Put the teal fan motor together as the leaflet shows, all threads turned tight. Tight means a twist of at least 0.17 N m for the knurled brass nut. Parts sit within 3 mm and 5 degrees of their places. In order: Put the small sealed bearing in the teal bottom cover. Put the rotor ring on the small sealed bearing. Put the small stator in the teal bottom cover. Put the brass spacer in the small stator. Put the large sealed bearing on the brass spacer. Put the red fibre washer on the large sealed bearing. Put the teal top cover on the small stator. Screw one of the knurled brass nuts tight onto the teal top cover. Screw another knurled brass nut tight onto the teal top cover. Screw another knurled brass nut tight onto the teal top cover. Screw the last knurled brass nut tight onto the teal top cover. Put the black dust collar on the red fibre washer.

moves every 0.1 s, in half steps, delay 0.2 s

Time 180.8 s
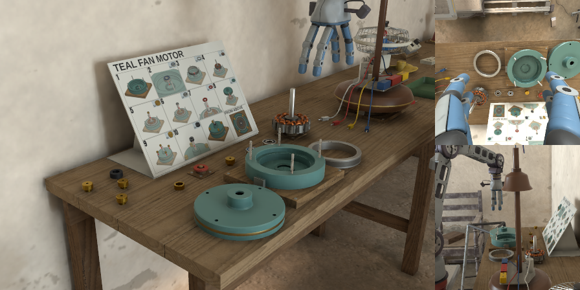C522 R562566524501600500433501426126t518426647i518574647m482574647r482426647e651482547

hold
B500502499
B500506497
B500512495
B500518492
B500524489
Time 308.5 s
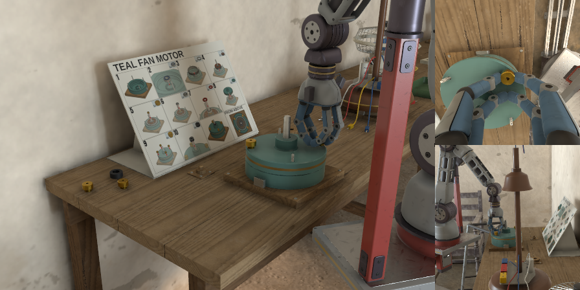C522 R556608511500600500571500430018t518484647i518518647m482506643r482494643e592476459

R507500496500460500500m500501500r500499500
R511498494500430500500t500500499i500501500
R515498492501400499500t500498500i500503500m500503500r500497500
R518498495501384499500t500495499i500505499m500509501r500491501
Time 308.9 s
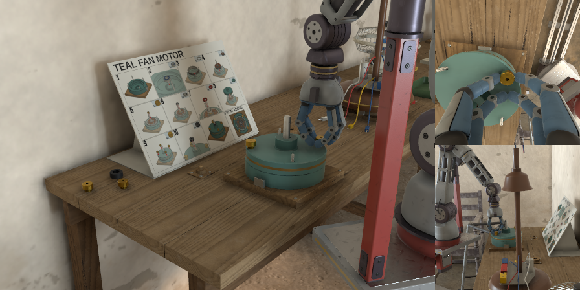C522 R558608510500600500590500457022t518481647i518520647m482508644r482492644e593476457

R518496501500380500500i500504499m500511502r500489502
R517496505500380500500t500498499i500501499m500510502r500490502
R517500508501380499500t500501500i500499500m500507502r500493502
R514502511501380499500
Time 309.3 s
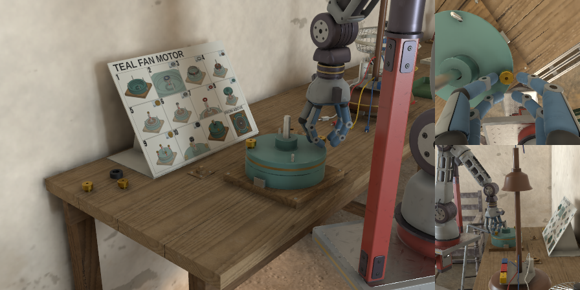C522 R561608510500600500595500530031t518476646i518523646m482516645r482484645e595476456

R512500514500380500500
R508500518500380500500
R505500518501380499500m500501500r500499500
R499500518501380499500
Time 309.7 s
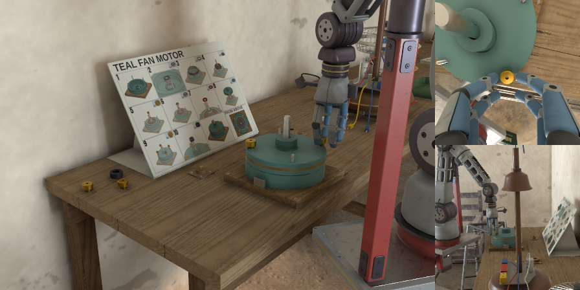C522 R564608513499600500538500592028t518478646i518522646m482521647r482479646e595476456

R495500517501380499500
R492500517500380497500
R489500514501380499500
R486500512500380500500
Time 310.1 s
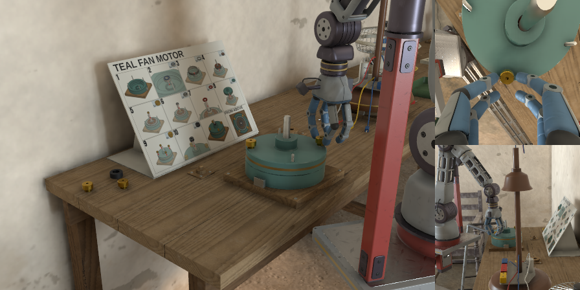C522 R563608517500600500444500583028t518478646i518522646m482522647r482478646e594476460

R485500508500380500500
R482500505500380500500
R482500502501380499500
R483500498501380499500
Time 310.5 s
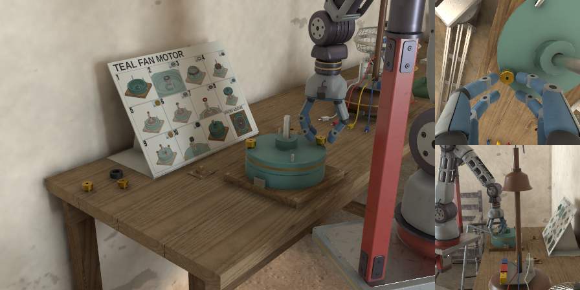C522 R560608519500600500402500520028t518478646i518522646m482522647r482478646e592477462

R483500492501380499500
R484500488500380500500
R488500486499380499500
R492500485501382499500
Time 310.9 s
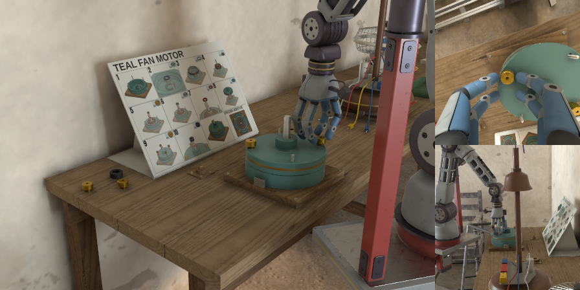C522 R556608517500600500429500429028t518478646i518522646m482522647r482478646e591477462

R495500482501380499500
R498500482500380500500
R501500484500388500500
R501500490500430500500
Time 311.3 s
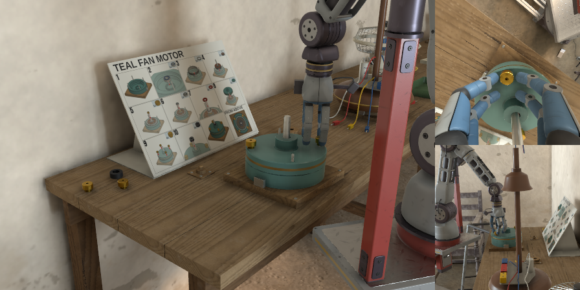C522 R555608514500600500498500400028t518478646i518522646m482522647r482478646e591477460

R501500496500474500500
hold
R500498500500500500500
R500500500t500501500i500499500m500498500r500501500
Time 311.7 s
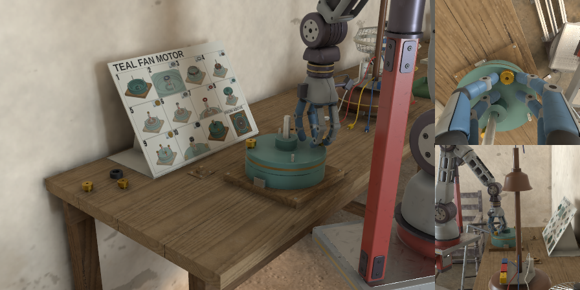C522 R555608512500600500539500408028t518478646i518522646m482522647r482478646e592476459

R499502501500506500500t500505500i500496500m500495500r500505500
R499506501500512500500i500496500m500495500
R497504503500514500500t500505500i500496500m500495500r500505500
R497502503500522500500t500501500i500499500m500498500r500502500
R497502509500560500500t500509497i500488496m500488496r500511496
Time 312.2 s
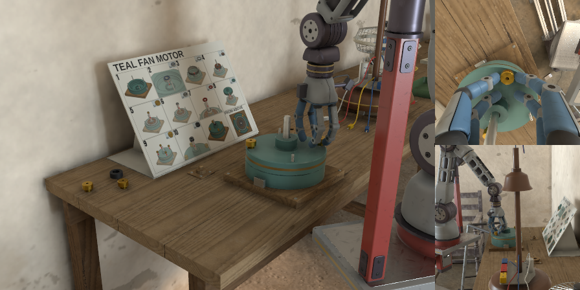C522 R555608513500600500536500407023t518481647i518520646m482518647r482481646e591476459

R499502516500598500500t500517493i500476490m500478490r500522490
R502500518499616501500t500523489i500469484m500471484r500528485
R506500517499620501500m500480488r500520489
R510500515500622500500t500524489i500469485m500480489r500520489
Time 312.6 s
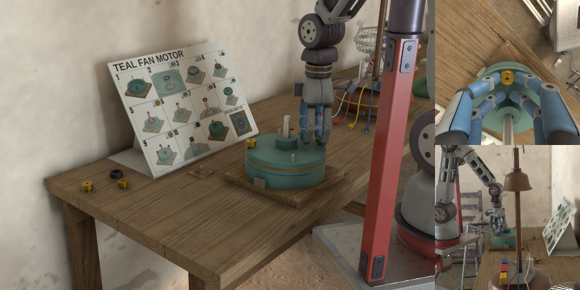C522 R555608515500600500484500401017t518483646i518517646m482505642r482494642e590477462

R513500512500622500500t500523489
R516500509499622501500
R517500505499624501500
R517500502500624500500
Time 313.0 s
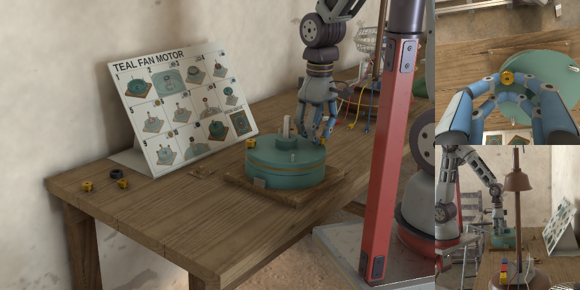C522 R556609518500600500420500441016t518483646i518516646m482505642r482495642e590477463

R518500498500622500500
R517500494500622500500
R515500490500622500500
R512500487501622501500
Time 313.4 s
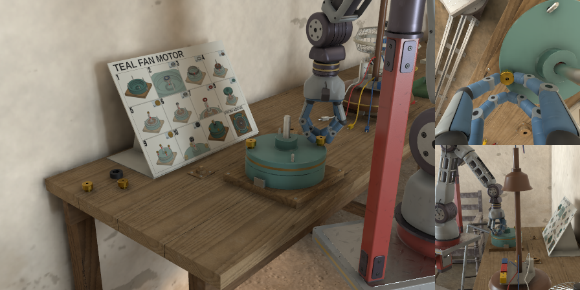C522 R561609519500600500407500536016t518483646i518516646m482505642r482495642e592477462

R509500484500622503500
R505500483499622501500
R501498482500622500500
R495498482500622500500
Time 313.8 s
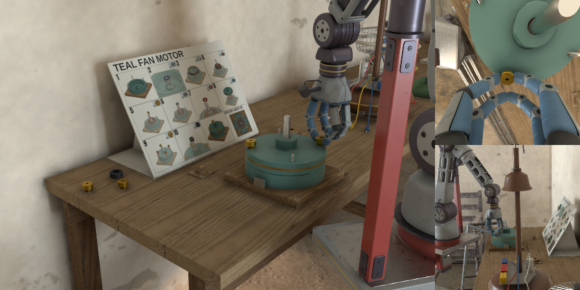C522 R563609516500600500459500591016t518484646i518516646m482505642r482495642e594476460

R492500482501622501500
R490500485500622503500
R486498489499622501500
R481498491499622501500
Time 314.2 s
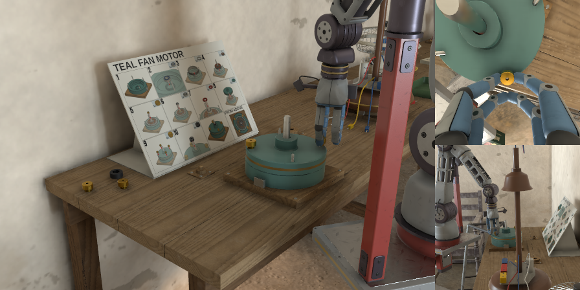C522 R563609512500600500545500589016t518484646i518517646m482505642r482495642e594476457

R481500493500622500500
R480500498501622501500
R480500503500622500500t501522490i499470485m500481489r500519490
R480498506499622501500i499470484r500518490
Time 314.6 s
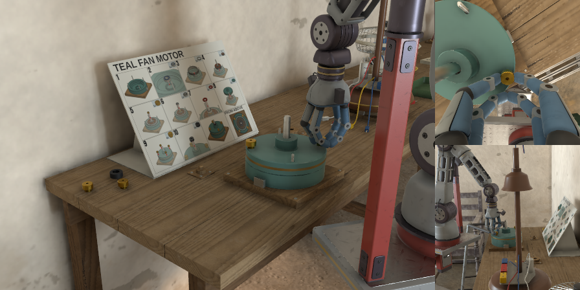C522 R560609510500600500598500521016t518484646i518517646m482505642r482495642e594476457

R483498509500614503500i499470485
R490500507501572501500t501521490i499470485m500482490
R497500503500528500500i499471485
Rt500521491i499471486r500517491
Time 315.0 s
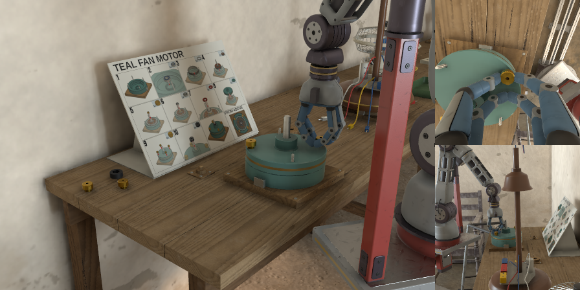C522 R556609511500600500579500439016t518484646i518517646m482505642r482495642e592476458

Ri499471486
R500498500500498500500t500516493i499478490m500487493r500513493
R501500499500490500500t500506498i500492497m500495498r500505498
R501500499500482500500t501500500i500500501m500501500r500499500
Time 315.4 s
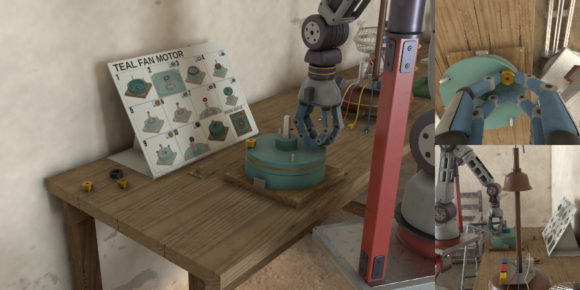C522 R556609511500600500571500429017t518484646i518517646m482505642r482494642e592476459

R504500498500474500500t500499500i500501500
R506500497500464500500
R510498495501432499500t500499499i500500499m500500499r500500499
R514498494501400499500t500498499i500501499m500502500r500498500
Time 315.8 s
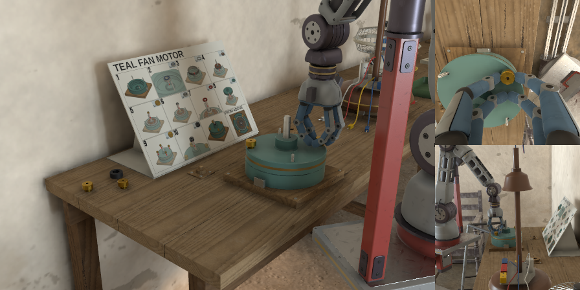C522 R556608511500600500578500438021t519482647i518519647m482507643r482493643e592476458

R518496495500384500500t500496499i500503499m500504500r500496500
R518496501500380500500t500497500m500503500
R517498505500380500500t500499500i500502500m500508502r500493502
R516500509501380499500i500500501m500509503r500491503
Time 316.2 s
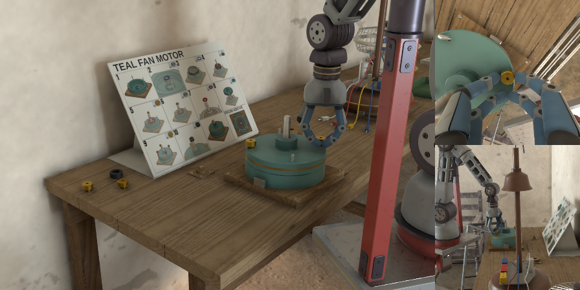C522 R559608510500600500600500497025t519479646i518521646m482509643r482491643e594476456

R514500511501380499500t500500501m500509503r500491503
R512500514501380499500m500506502
R509500517500380500500m500504501r500496501
R505500518500380500500
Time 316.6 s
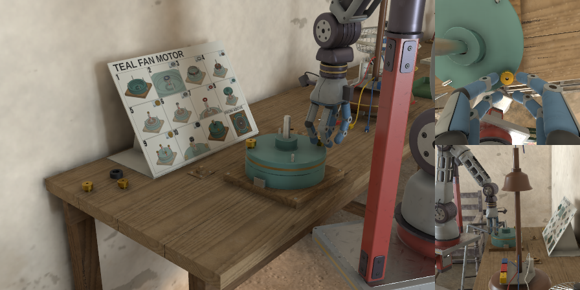C522 R562608512500600500566500575028t519478646i518522647m482517645r482482645e595476456

R499500518501380499500
R495500517501380499500
R493500516500380497500
R489500514501380499500
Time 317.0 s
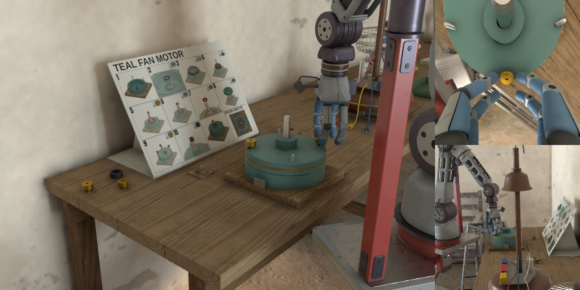C522 R563608516500600500473500596028t519478647i518522647m482521646r482479646e594476459

R486500512500380500500
R483500509500380500500
R482500505501380499500
R482500502501380499500
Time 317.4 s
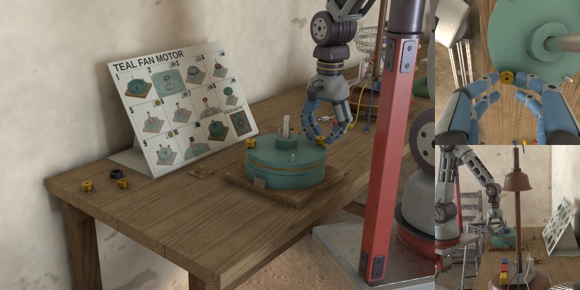C522 R561608518500600500409500541028t519478647i518522647m482521646r482478646e592477462

R483500498500380500500
R483500492500380500500
R484500488501380499500
R488500486501380499500
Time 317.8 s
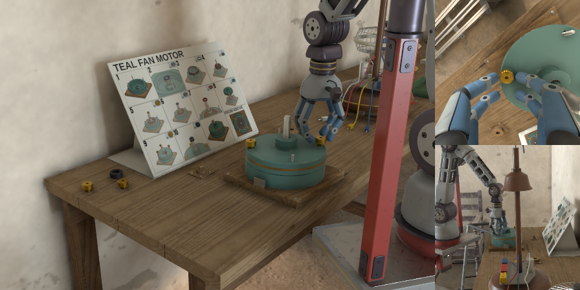C522 R557608518500600500410500456028t519478647i518522647m482521646r482478646e591477462

R492500485500380500500
R494500483500382500500
R498500482501382499500
R502500483501388499500
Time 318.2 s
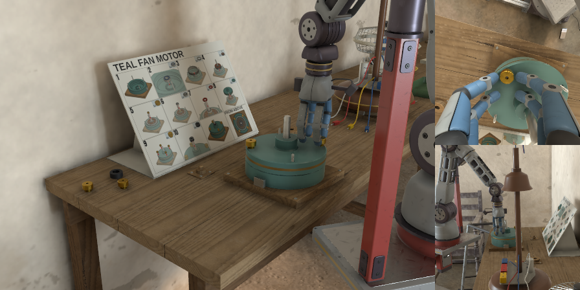C522 R555608516500600500466500406028t519478647i518522647m482521646r482478646e591477461

R502500489500428500500
hold
R500500500500496500500
hold
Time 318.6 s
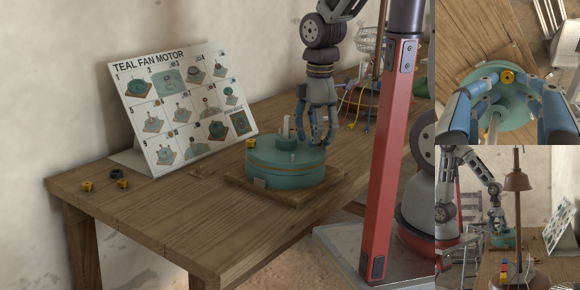C522 R555608512500600500539500408028t519478647i518522647m482521646r482478646e592476459

Rt500503500i500498500m500499501r500501501
R499502501500506500500t500506500i500494500m500496501r500504501
R500506503500512500500t500506500m500495500
R500504503500516500500t500505500i500498500m500494500r500506500
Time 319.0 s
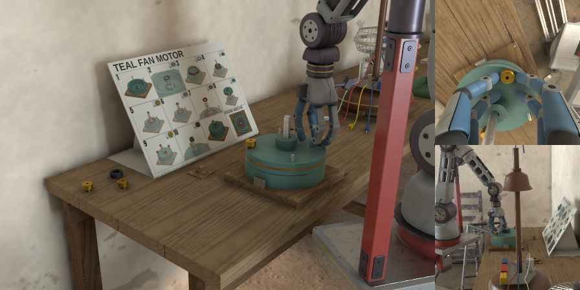C522 R555608513500600500539500408025t519479647i518521647m482521647r482479647e592476459

R499502504500522500500t500505498i500492497m500493497r500507497
R497502509500558500500t500514494i500480491m500483492r500518492
R499502516499598501500t500521490i500469485m500474486r500526486
R502500518499618501500t500522489i500468484m500477488r500523488
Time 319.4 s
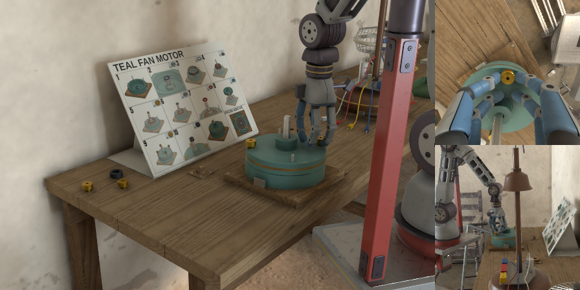C522 R555608513500600500524500403020t519483647i518519647m482513645r482486645e591476460

R506500517500622500500t500524489i500466484m500481490r500519490
R510500515500622500500t500521490i500470486m500484492r500516492
R513500512499622501500t500523490i500469485m500482491r500517491
R516500509499622501500t500523489i500468484m500482490r500518490
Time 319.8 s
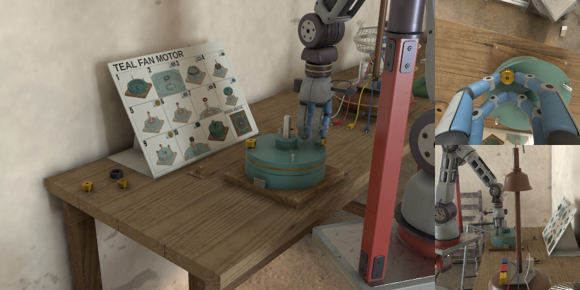C522 R555609517500600500443500418018t518483647i518518646m482505642r482495642e590477462

R517500505500622500500
R518500501500622500500t500522490i500470486m500484491r500516491
R517500497499622501500t500521490i500471486m500485492r500516492
R515500492499622501500i500472487r500515492
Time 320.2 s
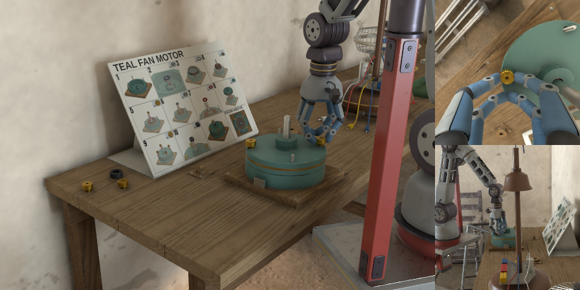C522 R559609519500600500400500503018t518483647i518517646m482505642r482494642e591477463

R514500488500622500500
R512500487501622501500
R509500484501624501500i499472487
R504500481500624503500i499472487
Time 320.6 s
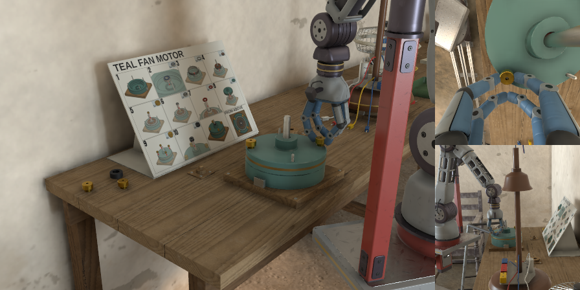C522 R563609517500600500440500580018t518483647i518517646m482505642r482494642e593476461

R500500483499622501500
R497500483500622500500
R491500483500622500500
R487500485501622501500i499472487r500516492
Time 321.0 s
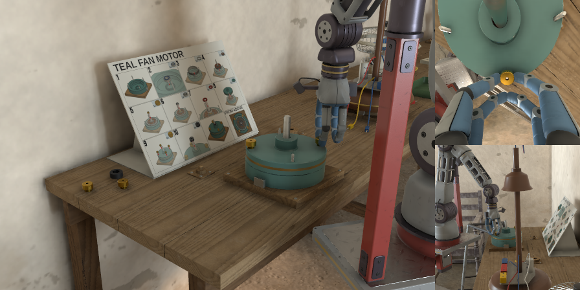C522 R564609514500600499513501599018t518483647i518517646m482505642r482494642e594476459

R484500488501622501500i499471487
R483500492500622500500t501521490i499471486
R480498495499622501500i498471486
R480500498500622503500i498471486
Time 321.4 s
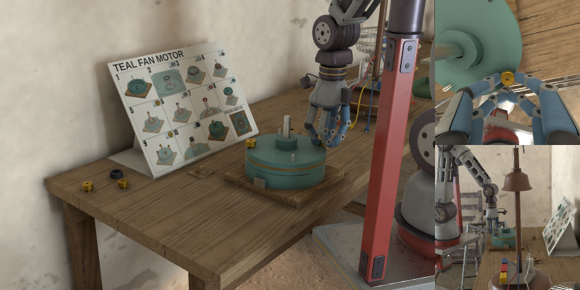C522 R561609510501600500591500542018t518483646i518517647m482505642r482494642e594476457

R480500503501622501500i498470485m500484491r500516491
R482498508500622500500i498470485
R483498509499614501500i498470485
R490500507501572501500t500522490i498470485
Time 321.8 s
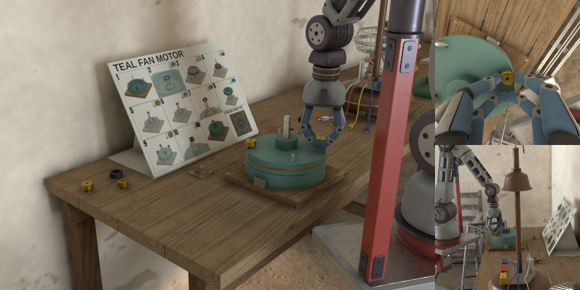C522 R557609510500600500590500456017t518484646i518517647m482505642r482494642e592476458

R496500504500528500500i498470485r500517491
R499498501500504500500i498470485
Rt500521490i498470485r500516491
Rt500516494i498477490m500488494r500512494
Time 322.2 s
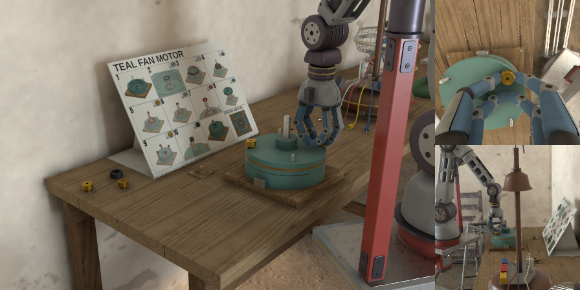C522 R556609511500600499571499429017t518484646i518518647m482505642r482494642e592476459

R500500500500492500500t500505498i499492497m500496498r500504498
R501500499500484500500t500499500i500500501m500501500r500499500
R504500498500474500500i500501500
R506500497500462500500t500499500
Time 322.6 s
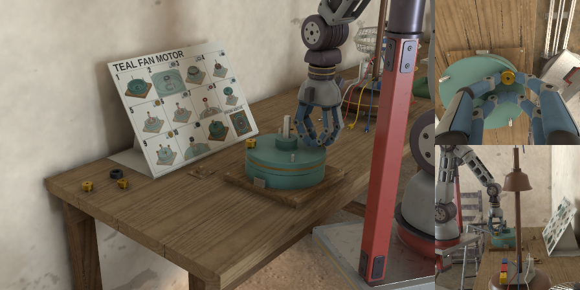C522 R556609511500600500573500432019t518483646i518519647m482506643r482494643e592476459

R508498494500430500500i500500499m500501500r500499500
R514496494501400499500t500497500i500502500m500502500r500498500
R518496495501384499500t500496500i500504500m500508502r500492502
R520498499500380500500m500511503r500490503
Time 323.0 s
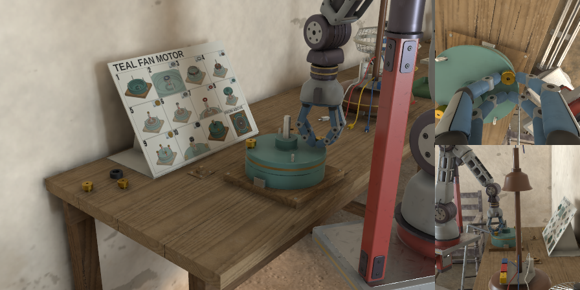C522 R557608510500600500594500466022t518482647i518521647m482507643r482492643e593476458

R519498504500380500500i500501500m500511503r500490503
R516500509500380500500i500499500m500508502r500493502
R513500512501380499500r500495501
R512500514501380499500m500503501
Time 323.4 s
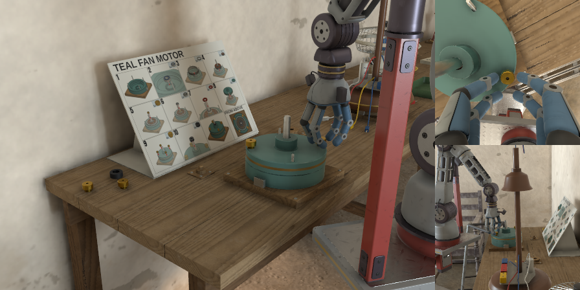C522 R561608511500600500587500550029t518478647i518524647m482518646r482482646e595476456

R509500517501380499500
R505500518499380499500
R499500518499380499500
R496500519500380500500
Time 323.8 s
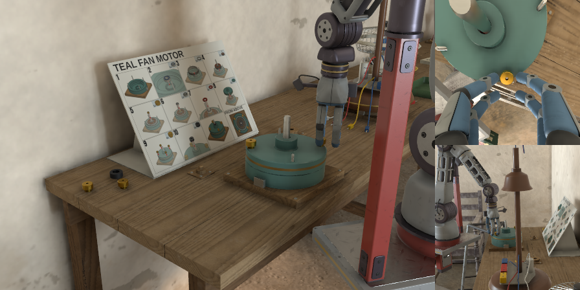C522 R563608514500600500517500599028t518478647i518522647m482522647r482478646e595476457

R492500517501380499500
R489500514501380499500
R486500512500380500500
R485500508500380500500
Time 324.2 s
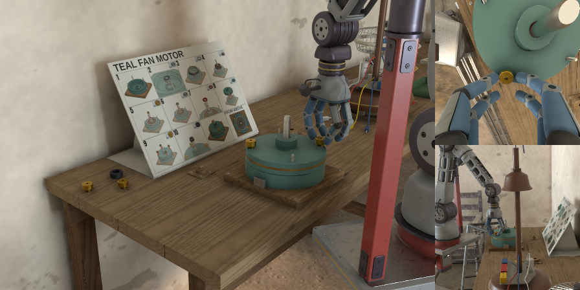C522 R562608518500600500427500568028t518478647i518522647m482522647r482478646e593476461

R482500505500380500500
R480500501501380499500
R481500496501380499500
R483500492500380500500
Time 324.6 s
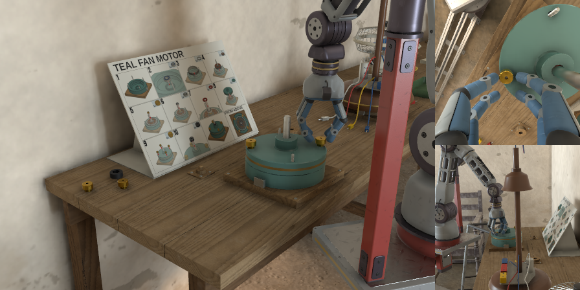C522 R559608519500600500400500498028t518478647i518522647m482522647r482478646e592477462

R487500490500382500500
R490500488500382500500
R491500483501380499500
R492500482501380499500
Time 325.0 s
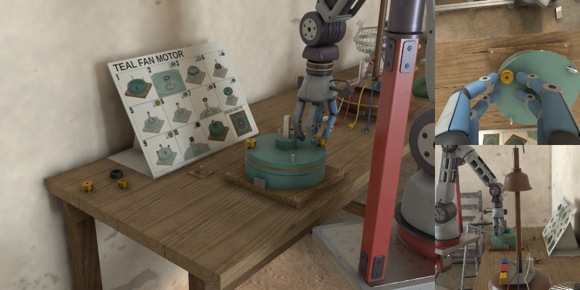C522 R555608517500600500446500416028t518478647i518522647m482522647r482478646e591477462

R498500482500380500500
R502500483500388500500
R502500489500428500500
hold
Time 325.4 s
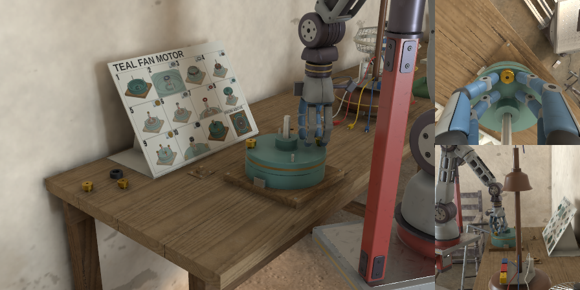C522 R555608513500600500528500404028t518478647i518522647m482522647r482478646e591476460

hold
hold
R500502503500506500500t500503500i500495499m500496500r500503500
R500506503500512500500t500505500i500494499m500495500r500505500
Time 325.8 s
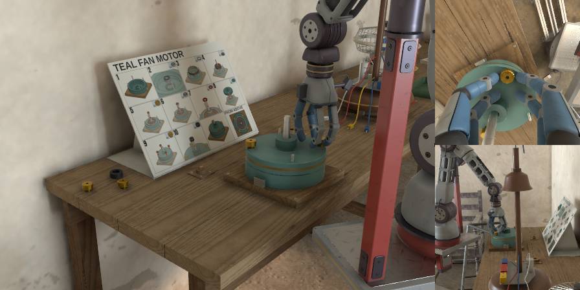C522 R555608513500600500539500408028t518478647i518522647m482522647r482478646e592476459

R500506503500516500500t500505500i500494500m500495500
R500502503500522500500t500505500i500500499m500495500r500505500
R497500509500558500500t500504499i500494498m500494498r500505498
R499500516500598500500t500512495i500481492m500483492r500516493
